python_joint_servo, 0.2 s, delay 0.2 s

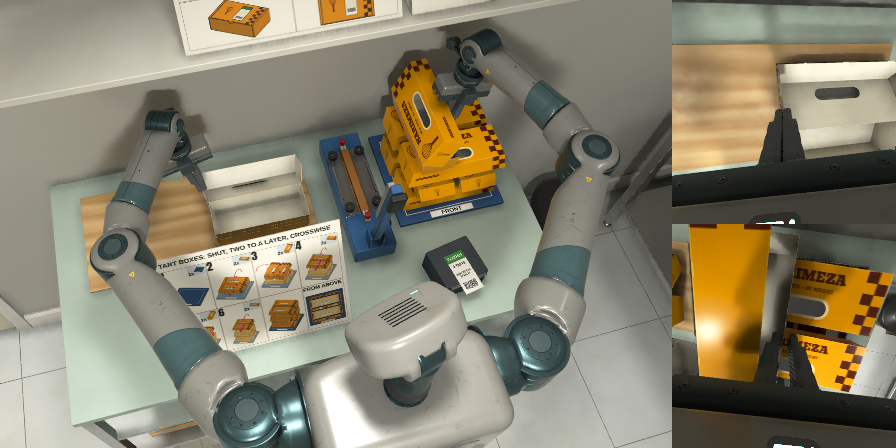R joints 89 43 -88 66 -84 88 22, 736 -365 238, 0 15 -99, 2 -99 -14, 14. L joints 77 28 -79 55 87 -83 32, 773 256 126, -1 -16 -99, 13 -98 16, 0. Torso joints 846. Base. Camera -165 203 1578, 45 -15 -88, -26 -97 3
right.servo_j([1.561, 0.745, -1.531, 1.155, -1.460, 1.534, 0.392])
right.gripper.move(0.014)
left.servo_j([1.347, 0.496, -1.387, 0.957, 1.519, -1.454, 0.561])
left.gripper.move(0.000)
torso.move(0.846)
base.move(0.000, 0.000, 0.000)

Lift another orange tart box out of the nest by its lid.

right.servo_j([1.557, 0.775, -1.519, 1.179, -1.451, 1.507, 0.378])
left.servo_j([1.347, 0.496, -1.387, 0.955, 1.523, -1.454, 0.557])
